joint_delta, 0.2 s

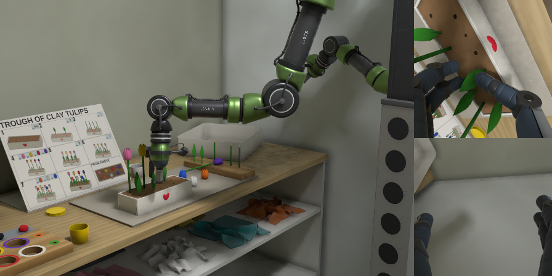R joints 4 -12 130 0 -75 0, 572 -252 372, 99 -7 -12, 12 0 99, 126, tips 0 -75 146, 12 74 147, -12 74 147. L joints 47 11 80 -14 -91 -76, 427 547 95, 42 -17 -89, -77 45 -45, 16, tips 0 -1 140, 12 -37 146, -12 -32 147. Torso joints 776. Base. Camera -872 1472 611, 73 -64 -23, -66 -75 0

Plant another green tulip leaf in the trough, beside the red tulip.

R500500501501500500500t500500500i500500500m500500500 L516457597536490484501t500501501i500500500m500500500
